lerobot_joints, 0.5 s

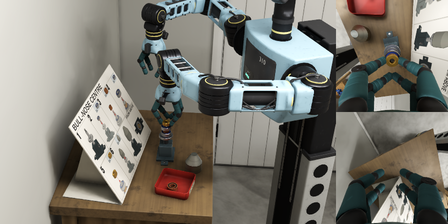R joints 73 97 -65 128 -84 95 81, 341 -375 201, 0 0 -100, -66 75 0, 31, tips 18 -23 131, 19 24 131, -19 24 131, -19 -24 131. L joints 92 -8 -95 83 -88 85 56, 368 -133 138, 0 0 -100, 82 -57 0, 19, tips 18 18 131, 19 -17 131, -19 -5 126, -19 6 127. Torso joints 752. Base. Camera 895 1344 1108, -29 -81 -52, -95 33 2
{"right_j1.pos": 72.9, "right_j2.pos": 96.5, "right_j3.pos": -65.1, "right_j4.pos": 128.3, "right_j5.pos": -83.6, "right_j6.pos": 95.0, "right_j7.pos": 81.4, "right_grip.pos": 28, "right_thumb_x.pos": 18.4, "right_thumb_y.pos": -23.3, "right_thumb_z.pos": 130.8, "right_index_x.pos": 18.6, "right_index_y.pos": 23.8, "right_index_z.pos": 131.0, "right_middle_x.pos": -18.6, "right_middle_y.pos": 23.9, "right_middle_z.pos": 131.2, "right_ring_x.pos": -18.6, "right_ring_y.pos": -23.7, "right_ring_z.pos": 131.2, "left_j1.pos": 91.7, "left_j2.pos": -7.6, "left_j3.pos": -95.1, "left_j4.pos": 82.7, "left_j5.pos": -87.9, "left_j6.pos": 85.0, "left_j7.pos": 55.6, "left_grip.pos": 17, "left_thumb_x.pos": 18.1, "left_thumb_y.pos": 17.8, "left_thumb_z.pos": 130.5, "left_index_x.pos": 18.6, "left_index_y.pos": -17.0, "left_index_z.pos": 130.7, "left_middle_x.pos": -18.6, "left_middle_y.pos": -4.7, "left_middle_z.pos": 126.5, "left_ring_x.pos": -18.6, "left_ring_y.pos": 6.4, "left_ring_z.pos": 127.0, "t1.pos": 751.8, "forward.pos": 0.0, "left.pos": 0.0, "turn_left.pos": 0.0}

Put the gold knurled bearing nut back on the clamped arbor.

{"right_j1.pos": 72.8, "right_j2.pos": 96.5, "right_j3.pos": -65.1, "right_j4.pos": 128.2, "right_j5.pos": -83.7, "right_j6.pos": 95.0, "right_j7.pos": 81.4, "right_grip.pos": 28, "right_thumb_x.pos": 18.5, "right_thumb_y.pos": -23.6, "right_thumb_z.pos": 131.1, "right_index_x.pos": 18.6, "right_index_y.pos": 23.7, "right_index_z.pos": 131.1, "right_middle_x.pos": -18.6, "right_middle_y.pos": 23.8, "right_middle_z.pos": 131.3, "right_ring_x.pos": -18.6, "right_ring_y.pos": -23.6, "right_ring_z.pos": 131.3, "left_j1.pos": 91.3, "left_j2.pos": -2.6, "left_j3.pos": -94.8, "left_j4.pos": 89.6, "left_j5.pos": -88.7, "left_j6.pos": 85.0, "left_j7.pos": -20.8, "left_grip.pos": 4, "left_thumb_x.pos": 18.1, "left_thumb_y.pos": 1.9, "left_thumb_z.pos": 124.6, "left_index_x.pos": 19.6, "left_index_y.pos": 8.1, "left_index_z.pos": 118.7, "left_middle_x.pos": -18.6, "left_middle_y.pos": 7.1, "left_middle_z.pos": 120.3, "left_ring_x.pos": -18.6, "left_ring_y.pos": -5.7, "left_ring_z.pos": 120.8, "t1.pos": 751.8, "forward.pos": -0.1, "left.pos": 0.1, "turn_left.pos": 0.0}
